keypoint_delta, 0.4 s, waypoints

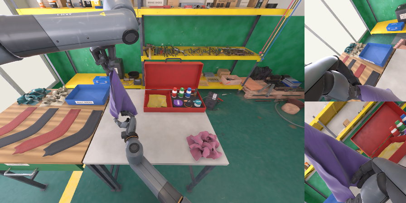R -179 481 408, -83 8 55, 55 0 83, 33, tips 17 22 123, 26 71 124, 6 71 125, -13 40 67. L -177 214 446, -1 100 0, 91 1 -42, 0, tips 17 -44 123, 24 -54 126, 6 -44 123, -14 -43 57. Base. Head 0 42. Camera 1461, 0 67 74, 100 0 0

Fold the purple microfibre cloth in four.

R500499501501502498500501498t500501500i500500500m500500500r500500500 L500499499500500500500500500t505467481i498524489m500514490r500500500 B500500500 E499500
